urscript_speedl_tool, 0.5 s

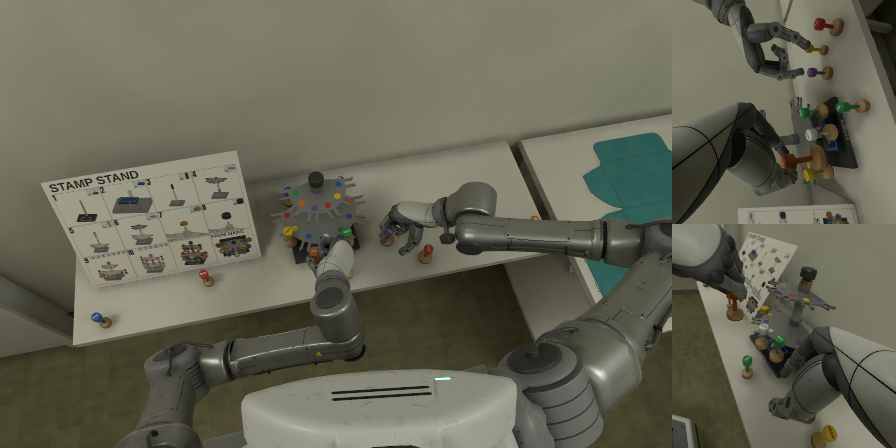R 135 1024 454, -25 92 -30, -79 -1 61, 19, tips 14 26 135, 17 75 136, 7 47 80, -11 44 71. L -43 962 404, -58 66 47, -63 0 -78, 8, tips 16 -34 134, 17 -68 135, 7 -48 68, -11 -47 60. Base. Camera 1144, 0 90 44, 100 0 0

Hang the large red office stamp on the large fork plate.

speedl(in_tool([-0.154, -0.098, -0.022, -0.22, 0.68, 0.32]), a=5) # right
rq_move(209) # right
set_thumb([0.000, 0.000, 0.000]) # right
set_index([0.000, 0.000, 0.000]) # right
set_middle([0.000, 0.000, 0.000]) # right
set_ring([0.000, 0.000, 0.000]) # right
speedl(in_tool([0.034, -0.151, -0.120, 0.10, 0.00, 0.10]), a=5) # left
rq_move(255) # left
set_thumb([0.000, 0.000, 0.000]) # left
set_index([0.000, 0.000, 0.000]) # left
set_middle([0.000, 0.000, 0.000]) # left
set_ring([0.000, 0.000, 0.000]) # left
set_base([0.000, 0.000, 0.000])
